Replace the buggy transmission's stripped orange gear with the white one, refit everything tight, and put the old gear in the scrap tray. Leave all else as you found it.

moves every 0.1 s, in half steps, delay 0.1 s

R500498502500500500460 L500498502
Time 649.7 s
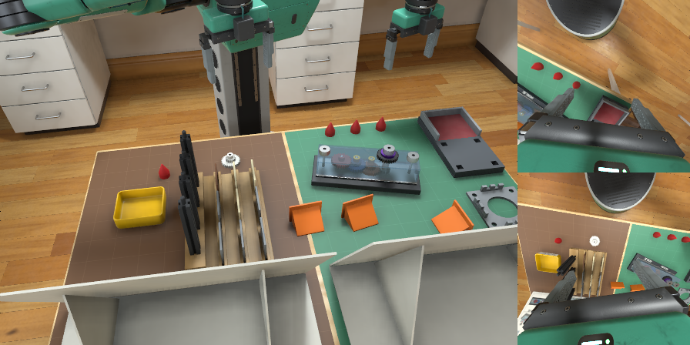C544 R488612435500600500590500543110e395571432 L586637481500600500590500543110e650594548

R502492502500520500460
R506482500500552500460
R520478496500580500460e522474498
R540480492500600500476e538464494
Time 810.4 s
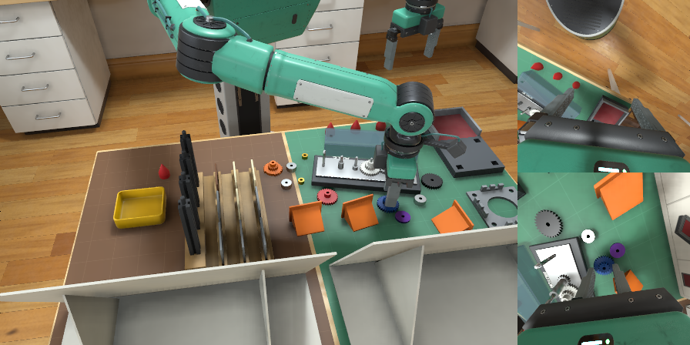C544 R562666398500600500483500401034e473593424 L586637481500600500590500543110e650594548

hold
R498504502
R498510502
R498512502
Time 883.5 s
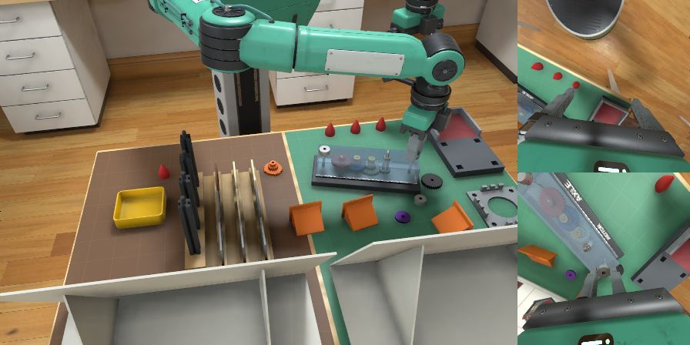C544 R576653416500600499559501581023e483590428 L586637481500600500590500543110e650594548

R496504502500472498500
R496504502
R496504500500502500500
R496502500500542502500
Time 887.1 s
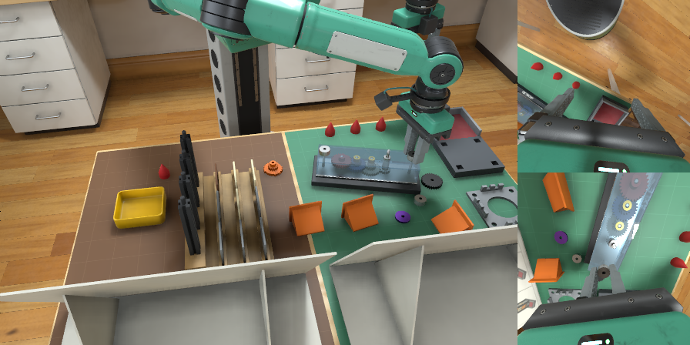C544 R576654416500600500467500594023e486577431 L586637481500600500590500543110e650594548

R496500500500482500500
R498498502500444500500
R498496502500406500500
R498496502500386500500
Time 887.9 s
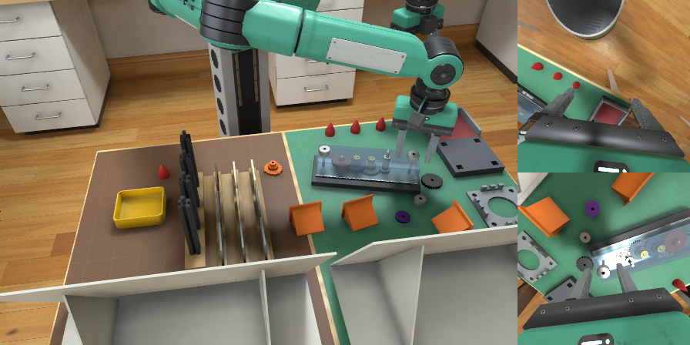C544 R576654416500600500403500523048e485581430 L586637481500600500590500543110e650594548

R498498500500384500500
R498500502500384500500e502510500
R498498502500384498500
R498496502500384498500
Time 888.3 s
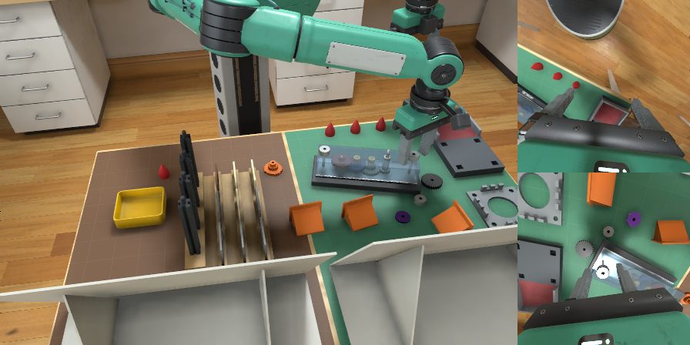C544 R576654416500600500418500443048e484583429 L586637481500600500590500543110e650594548

R496498502500384500500
R498498500500384500500
R498500502500384500500
R498498500500384500500
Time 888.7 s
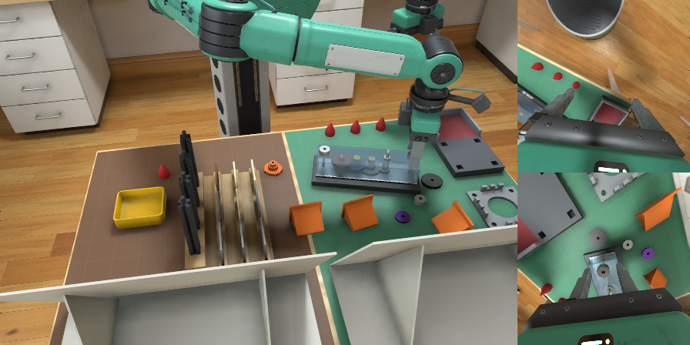C544 R576654416500600500487500401048e484586429 L586637481500600500590500543110e650594548

R496498502500384500500
R496498500500382500500
R498498502500382500500
R498498500500382500500
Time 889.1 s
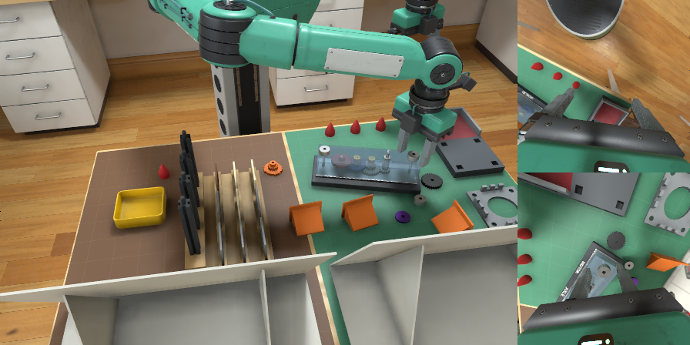C544 R575654416500600500565499424048e483588428 L586637481500600500590500543110e650594548

R498498502500386500500
R498496500500384500500
R498498500500384500500e504504502
R496498500500384500500
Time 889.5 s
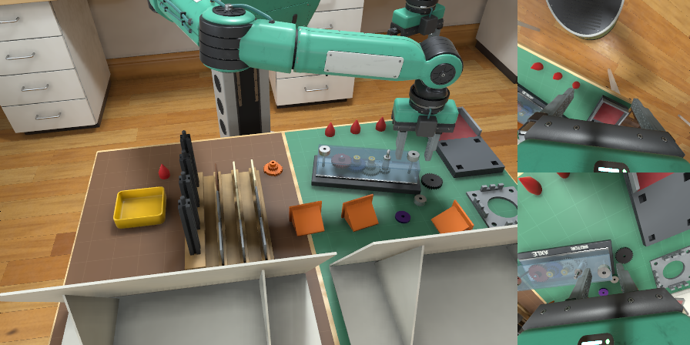C544 R576654416501600500600499498048e483590428 L586637481500600500590500543110e650594548

R496498502500384500500
R496498502500384502500
R498498502500392500460
R498498502500436500460
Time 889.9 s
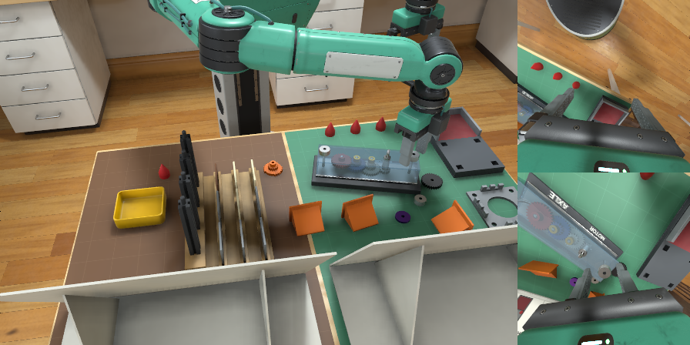C544 R575654416500600500569500572048e483591428 L586637481500600500590500543110e650594548

R498498500498490500463
R496498500498550500500
R498498500500592500500
R496498500500614500500
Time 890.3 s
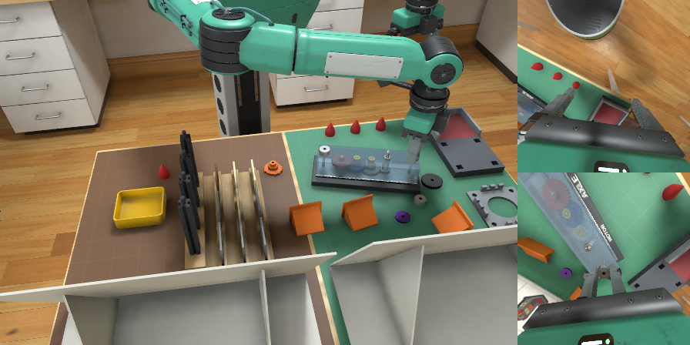C544 R576654416500600500558500581023e483591428 L586637481500600500590500543110e650594548

R496498500500618500500
R496498500500618500500e508488504
R496498500498618500500
R496498500498618500500
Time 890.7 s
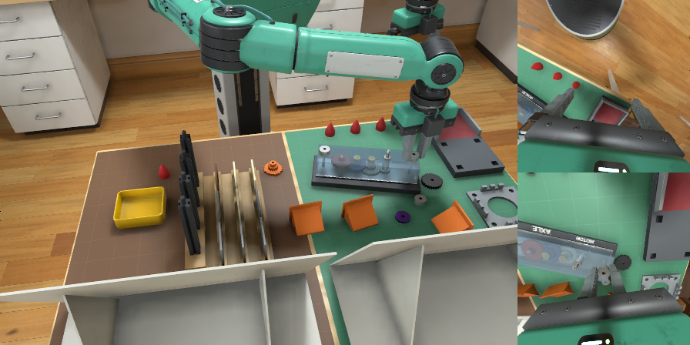C544 R576654416500600500599500513023e483589428 L586637481500600500590500543110e650594548

R496498500500618500500
R496498500500618500500
R494498500500616500500
R494498500500616500500
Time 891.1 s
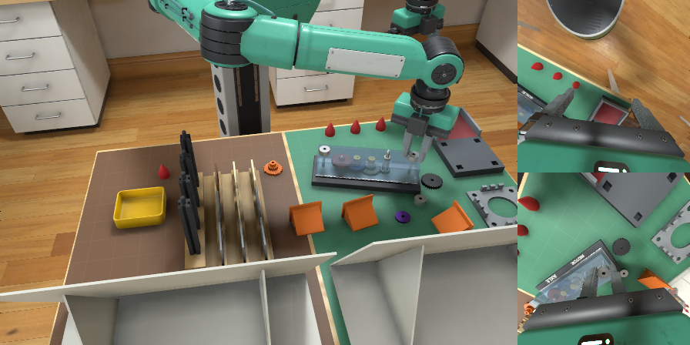C544 R576654416500600500575500434023e484588428 L586637481500600500590500543110e650594548

R494498500498616500500
R494498500498618500500
R494498500500616500500
R494498500500616500500
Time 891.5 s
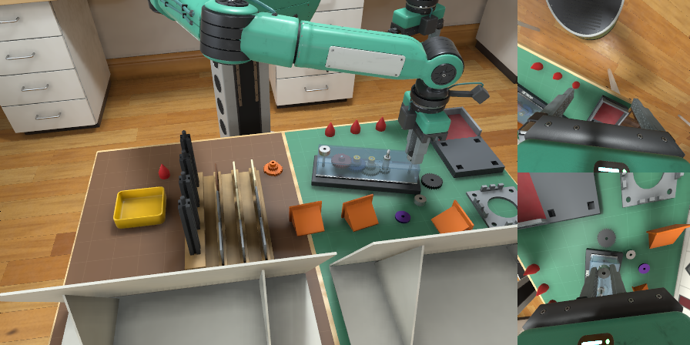C544 R576654416500600500502500400023e484586428 L586637481500600500590500543110e650594548

R494498500500618500500
R494498502500618500500
R494498502500616500500e510484506
R494498502500616500500
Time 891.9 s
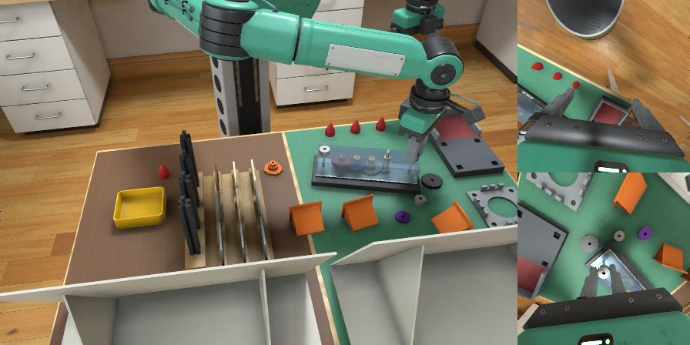C544 R576654416501600500427500432023e484584429 L586637481500600500590500543110e650594548

R494498502500616500500
R494498502500618500500
R494498502500618500500
R496498502500616500500
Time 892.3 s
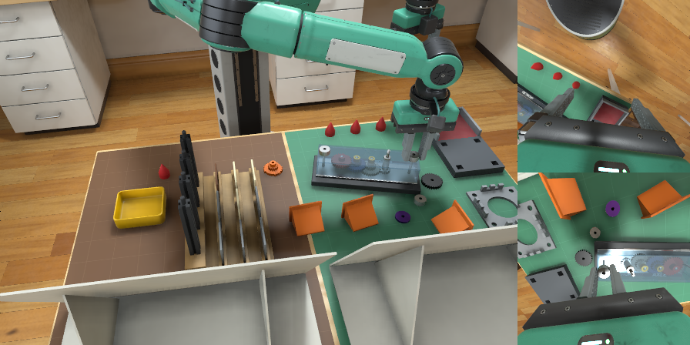C544 R576654416501600500400501509023e484581430 L586637481500600500590500543110e650594548

R496498502500616500500
R496498502500616500500
R496498502500610500500
R496498500500570500500
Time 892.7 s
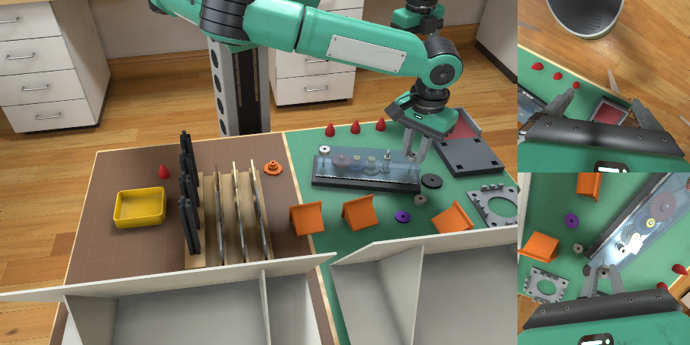C544 R576654416500600500440500580023e485578431 L586637481500600500590500543110e650594548

hold
R496498500500504500500
hold
R496498500500500500525
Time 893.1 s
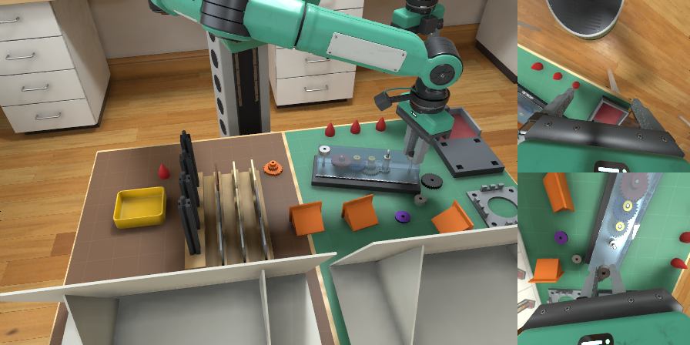C544 R576654416500600500467500594023e486577431 L586637481500600500590500543110e650594548

R496498500500494500500
R498498502500482500500
R498498502500444500500
R498498502500408500500
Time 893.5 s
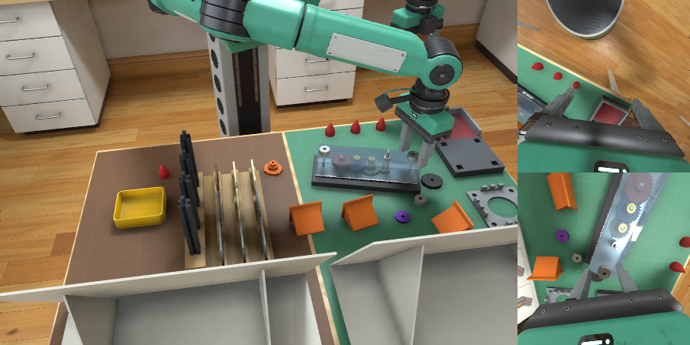C544 R576654416500600500458500591048e486577431 L586637481500600500590500543110e650594548

R498498502500388500500
R498498502500384500500
R498498502500384500500
R496498500500384500500
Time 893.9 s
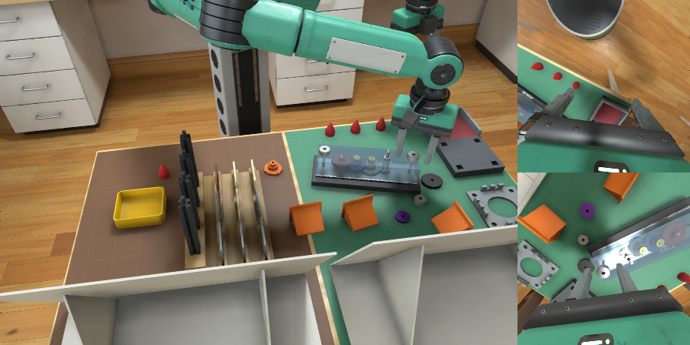C544 R576654416500600500406500534048e485580430 L586637481500600500590500543110e650594548

R498498500500384500500
R498498502500384500500
R498498502500384500500e502510500
R496498502500384500500
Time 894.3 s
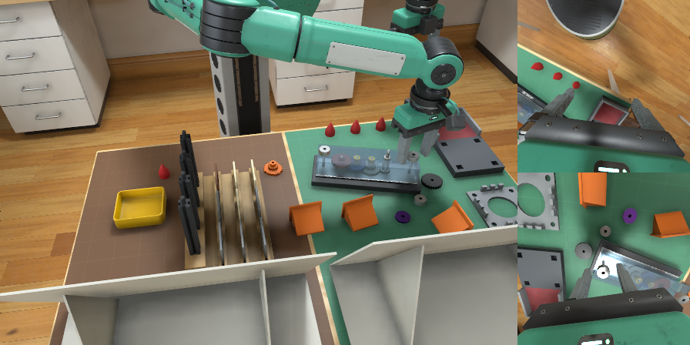C544 R576654416500600500412500453048e484584429 L586637481500600500590500543110e650594548

R498498502500382500500
R498498502500384500500
R498498500500384500500
R496498500502382500500
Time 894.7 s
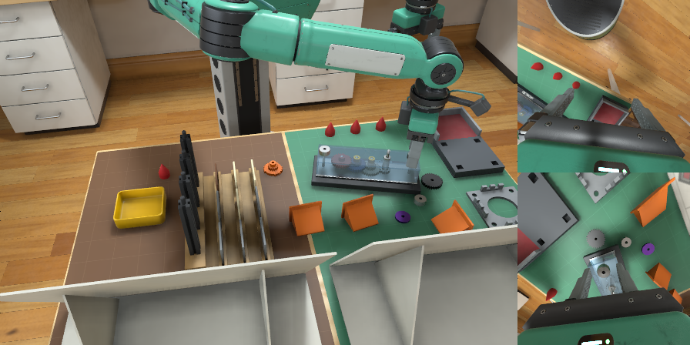C544 R576654416500600499476499403048e484585429 L586637481500600500590500543110e650594548

R498498500502382500500
R498498502500384500500
R498498502500386500500
R496498502500384500500
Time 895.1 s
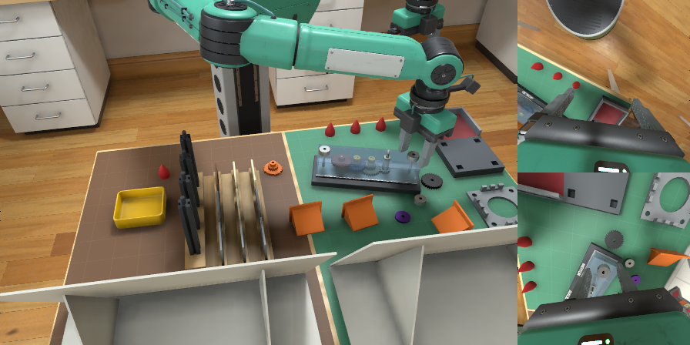C544 R576654416500600500556500417048e483588428 L586637481500600500590500543110e650594548

R496498500500382500500
R498498500500384500500e504504502
R498498500500384500500
R498498502500384500500
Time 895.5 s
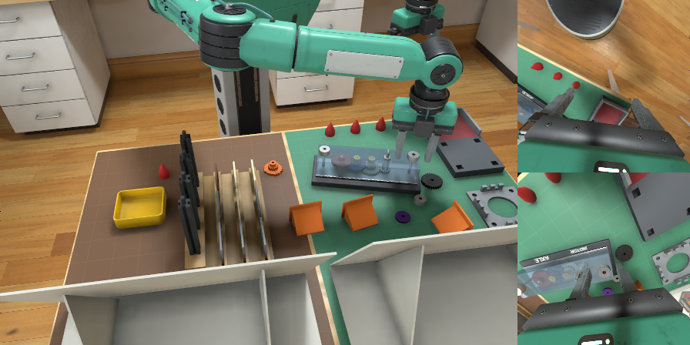C544 R576654416500600500599500486048e483589428 L586637481500600500590500543110e650594548

R498498502500382500500
R498498500500384500500
R496498500500384500500
R496498502500392500460
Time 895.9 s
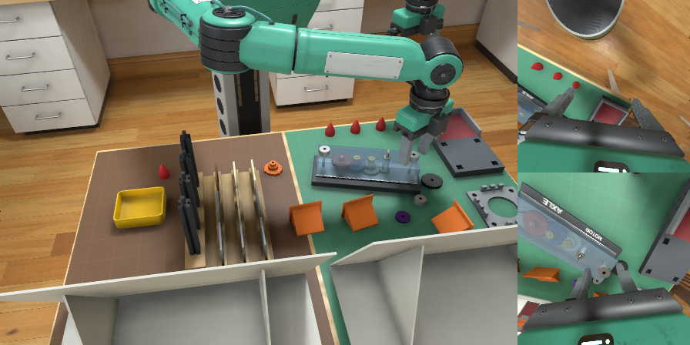C544 R576654416500600500577500564048e483591428 L586637481500600500590500543110e650594548

R496498502500434500460
R498498502500492500461
R498498500500550500500
R498498500500592500500
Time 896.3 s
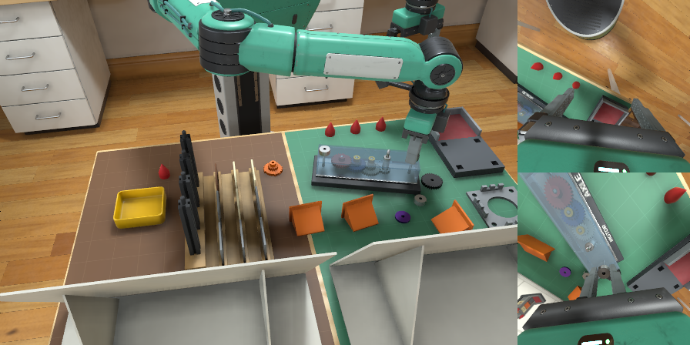C544 R576654416501600500552500585023e482592427 L586637481500600500590500543110e650594548

R498498500500612500500
R498498500500618500500e506490504
R496498498500618500500
R496498498500618500500
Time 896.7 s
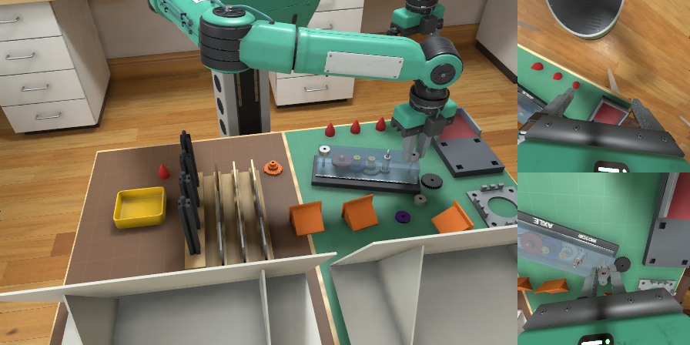C544 R576654416501600500597500523023e483590428 L586637481500600500590500543110e650594548

R496498498500616500500
R496498498500616500500
R496498498500618500500
R494498498500618500500
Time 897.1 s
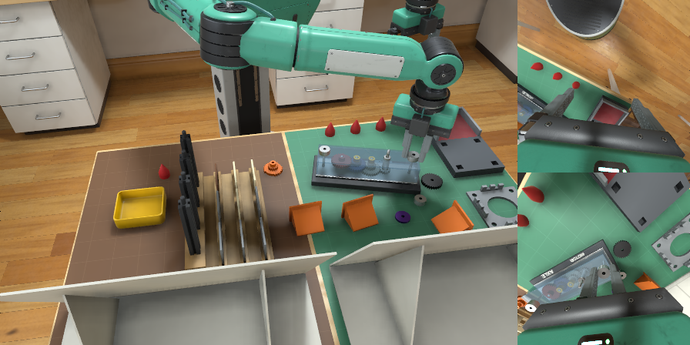C544 R576654416501600500582499443023e483589428 L586637481500600500590500543110e650594548

R494498500500616500500
R494498500500616500500
R494498500500618500500
R494498500500618500500e508490504
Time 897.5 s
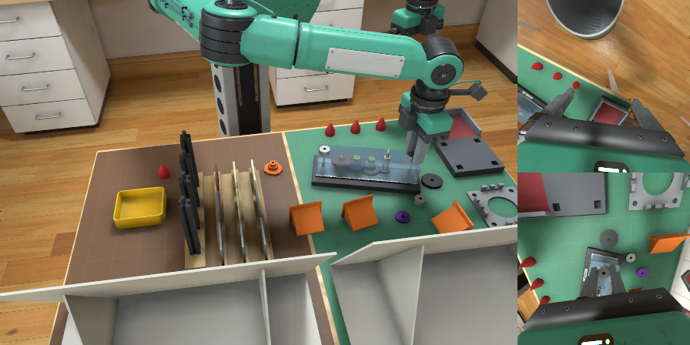C544 R576654416501600500513500401023e483587428 L587637481500600500590500543110e650594548

R494498500500616500500
R494498502500616500500
R494498502500616500500
R494498502500616500500
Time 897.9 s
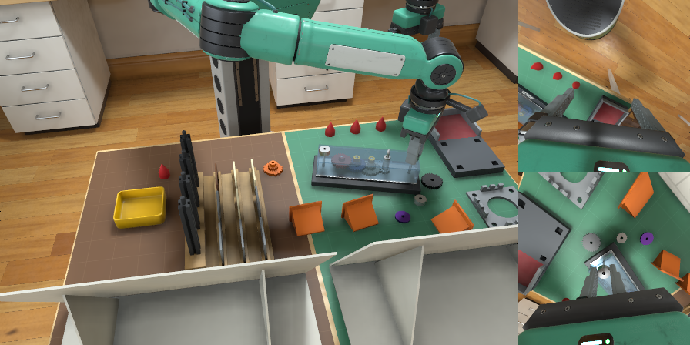C544 R576654416501600499435500424023e484585429 L586637481500600500590500543110e650594548

R494498502500616500500
R494498502500618500500e508488506
R494498502500618500500
R494498502500616500500
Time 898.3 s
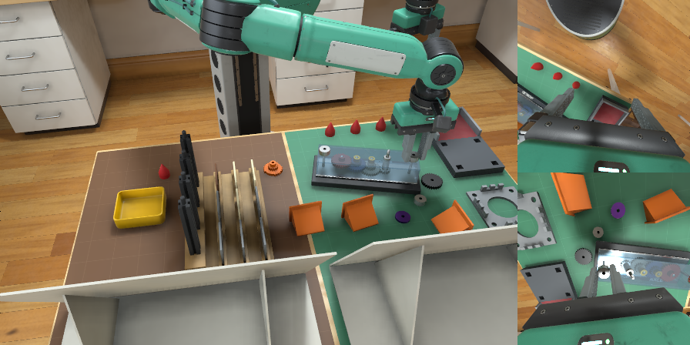C544 R576655416500600499400500498023e484582429 L586637481500600500590500543110e650594548

R496498502500616500500
R496498502500616498500
R496498502500616498500
R496498502500610500500
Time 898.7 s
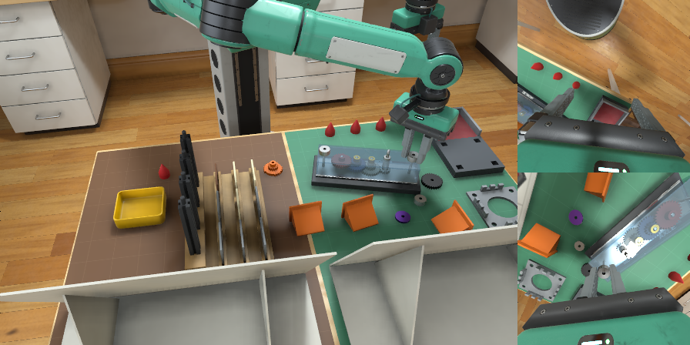C544 R576655416500600500431500572023e485580430 L586637481500600500590500543110e650594548

R496498502500572500500
hold
hold
R498498502500500500500
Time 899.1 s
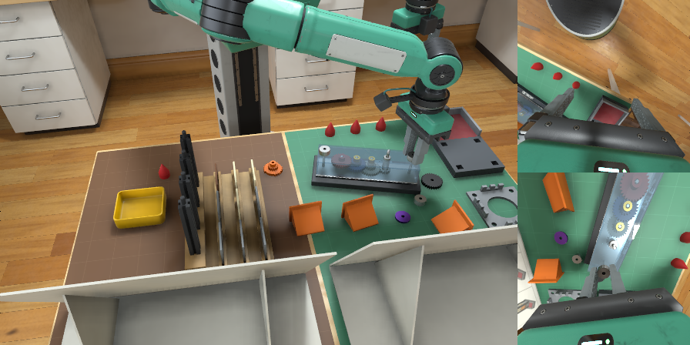C544 R576655416500600500467500594023e485578431 L586637481500600500590500543110e650594548

R498498502500500500525
R498498502500494500500
R498498500500482500500
R498498500500444500500e502504502
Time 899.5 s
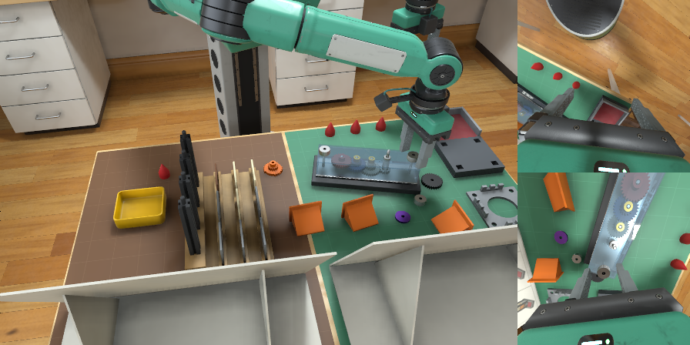C544 R576655416500600500464500593048e485578431 L586637481500600500590500543110e650594548

R496498502500408500500
R496498502500388500500
R498498500500384500500
R498498500500382500500
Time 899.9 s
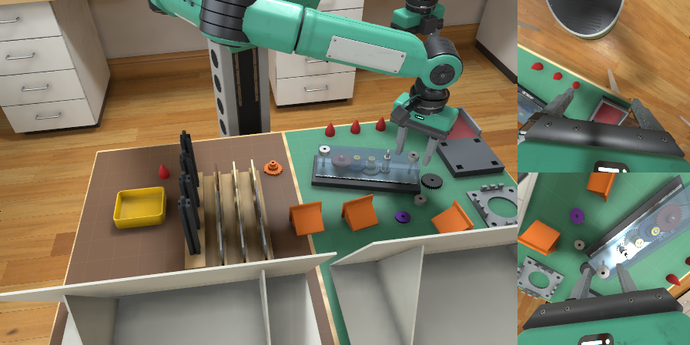C544 R575655416500600500415500553048e485579430 L586637481500600500590500543110e650594548

R498498502500384500500
R496498502500384500500
R496498502500382500500
R498498500500382500500
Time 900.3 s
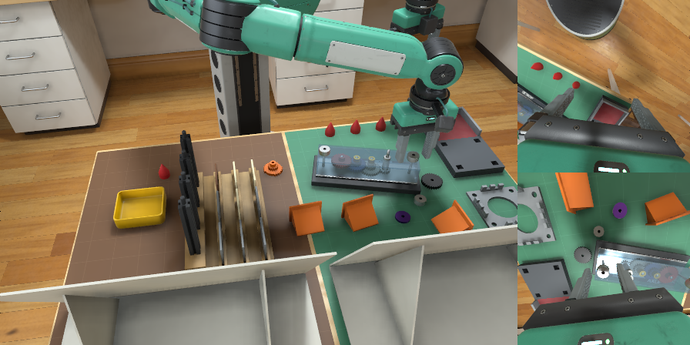C544 R575655416500600500404500472048e484583429 L586637481500600500590500543110e650594548

R498498500500384500500
R498498502500384500500
R498498502500384500500
R498500502500382500500
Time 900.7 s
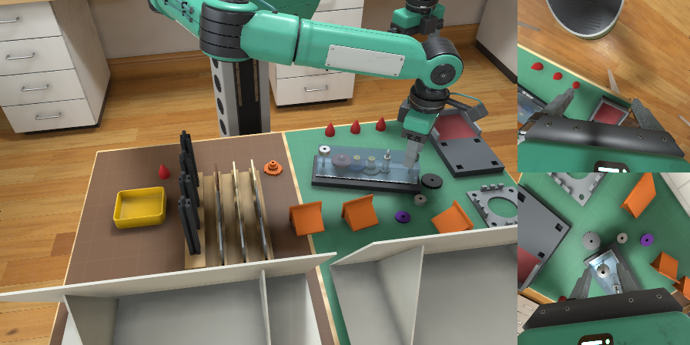C544 R576655416500600499457499410048e484585429 L586637481500600500590500543110e650594548

R498498500500384500500
R498498502502384500500
R498498500500382500500
R496498500500384500500e500508500
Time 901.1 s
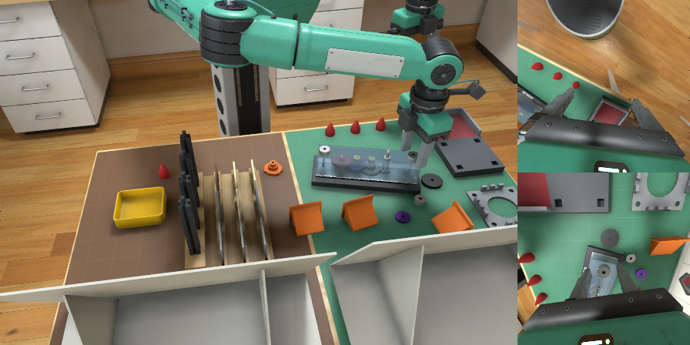C544 R576655416500600500538500407048e483588428 L586637481500600500590500543110e650594548

R496498502500384500500
R496498502500384500500
R498498502500384500500
R498498500500384500500
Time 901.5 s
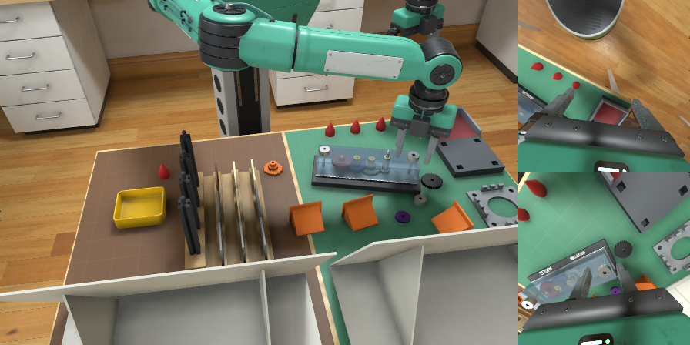C544 R575655416500600499594499466048e483589428 L586637481500600500590500543110e650594548

R498498500500384500500
R498498500500384502500
R498498502500384502500
R498498502500382500500
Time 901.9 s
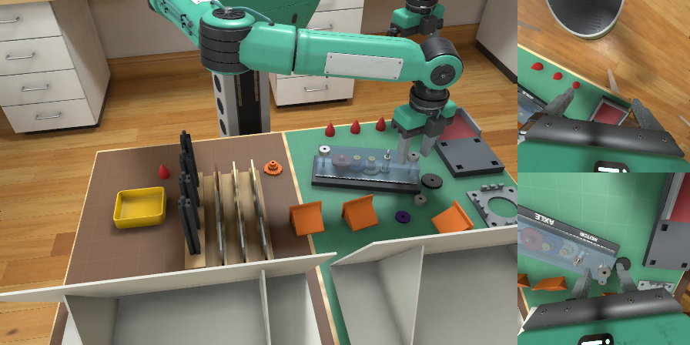C544 R576655416500600500588500547048e483591428 L586637481500600500590500543110e650594548

R496498502500392500460
R496498500500436500460
R498498502500490500460
R498498500500550500476e508492504
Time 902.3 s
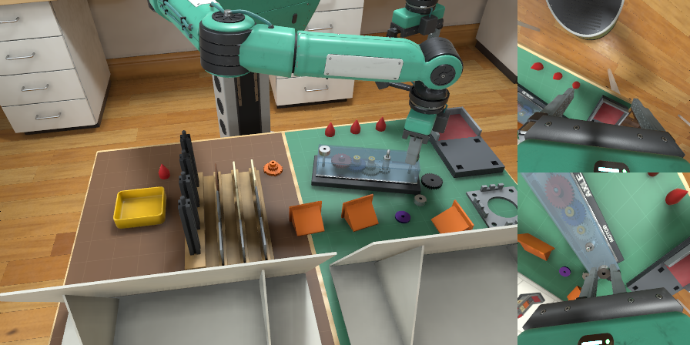C544 R575655416500600500547500588023e483592428 L586637481500600500590500543110e650594548

R498498500500592500500
R498498500500612500500
R498498500500618500500
R496498498498618500500
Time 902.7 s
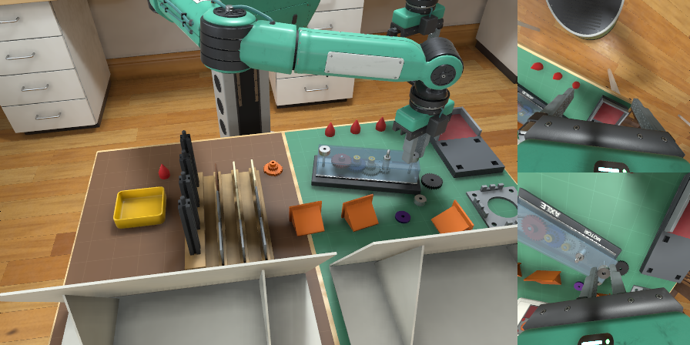C544 R576655416500600500590500543023e483590428 L586637481500600500590500543110e650595548

R496498498498618500500
R496498498498618500500
R496498498498618500500
R496498498498618500500
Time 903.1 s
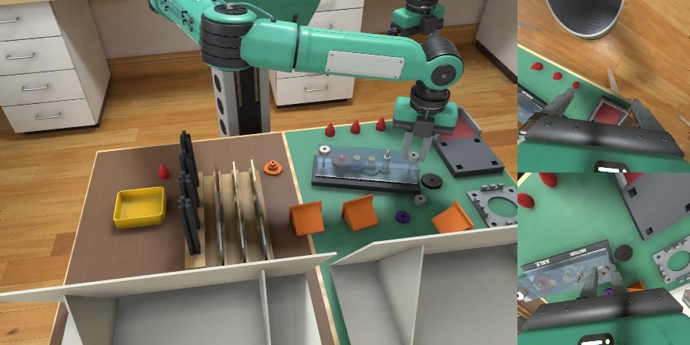C544 R576655416500600500592500461023e483589428 L586637481500600500590500543110e650594548

R494498498498616500500
R494498500498616500500
R494498500498618500500
R494498500498618500500e506488504
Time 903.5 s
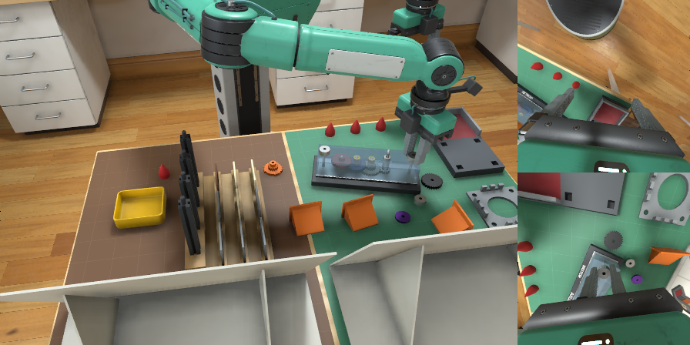C544 R576655416500600500533500406023e483588428 L587637481500600500590500543110e650594548

R494498500498616500500
R494498500498618500500
R492498502500618500500
R492498502500616500500
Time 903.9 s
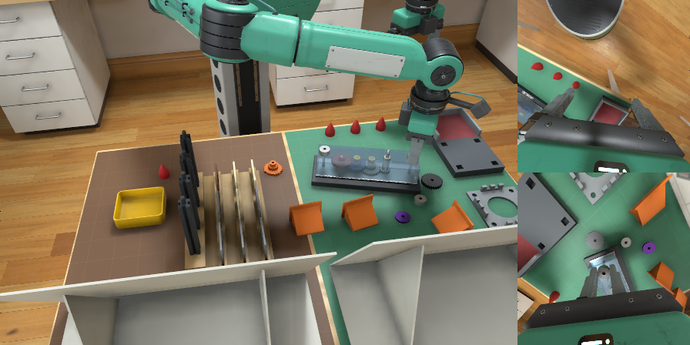C544 R576655416501600500452500412023e484586428 L586637481500600500590500543110e650594548

R494498502500618502500
R494498502500620502500
R494498504500618500500
R494498504500616500500e506484506
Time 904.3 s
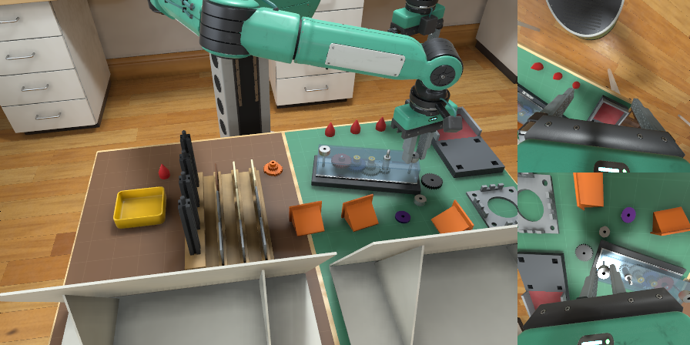C544 R576655415501600499403501477023e484584429 L586637481500600500590500543110e650594548

R494498504500616500500
R496498504500616500500
R496498504500618500500
R496498502500618500500
